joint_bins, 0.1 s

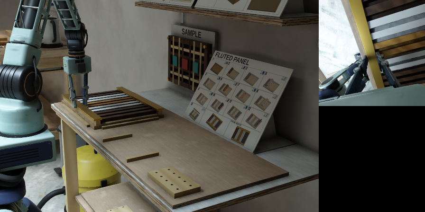R joints -38 24 13 112 -8 45 -35, 327 335 928, 1 0 -100, 100 0 1, 31. Torso joints 339. Base. Camera -220 -1288 1418, 47 83 -29, 87 -49 0

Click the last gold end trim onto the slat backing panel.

128 128 128 128 128 128 128 33 128 128 128 128
